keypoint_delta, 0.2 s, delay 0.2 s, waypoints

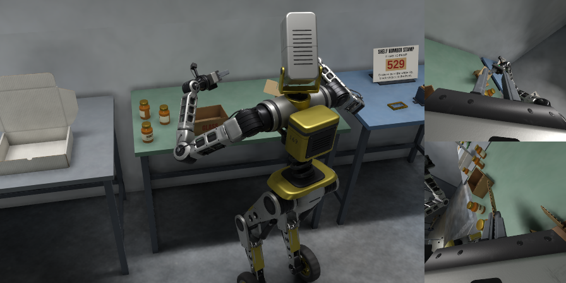R 368 1016 1852, -83 52 -22, 9 51 86, 2. L 58 857 1679, 69 4 72, 60 -59 -54, 30. Base. Camera 1174, 0 60 80, 100 -1 0

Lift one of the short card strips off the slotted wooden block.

R459496496481467515483469501 L521525521476477524480503512 B500500500
